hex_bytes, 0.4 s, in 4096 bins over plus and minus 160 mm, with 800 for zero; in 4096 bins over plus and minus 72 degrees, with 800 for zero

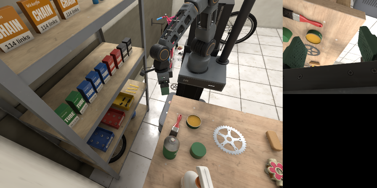R 81 531 500, 13 97 -21, -1 21 98, 94. Camera 1577, -6 76 65, 100 7 0

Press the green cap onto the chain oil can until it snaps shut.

65C387B1B7978E848E000
